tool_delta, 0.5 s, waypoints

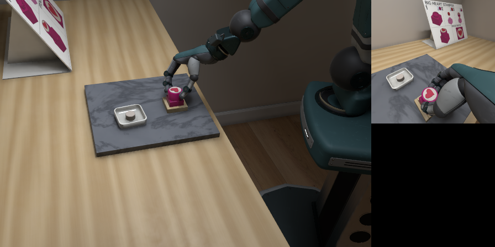R 5 567 819, -32 81 -50, -74 12 66, 32, tips 15 23 124, 21 70 125, 4 70 125. Camera 628, 3 64 77, 100 -5 0

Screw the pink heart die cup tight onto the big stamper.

R502499503512468475513t500493500i500507500m500507500
